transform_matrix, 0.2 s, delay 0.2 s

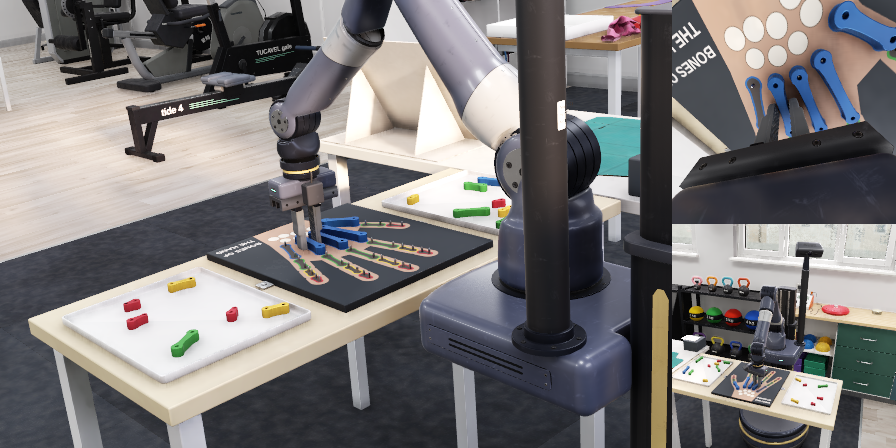R 535 71 828, 0 0 -100, -14 -99 0, 18. Base. Camera -728 968 1375, 75 -57 -32, -63 -77 -10
matrix: 0.990 -0.144 0.001 0.535 -0.144 -0.990 -0.004 0.071 0.002 0.003 -1.000 0.828; gripper: 0.018
base: 0.000 0.000 0.000

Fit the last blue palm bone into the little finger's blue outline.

matrix: 0.990 -0.144 0.002 0.535 -0.144 -0.990 -0.003 0.071 0.002 0.003 -1.000 0.836
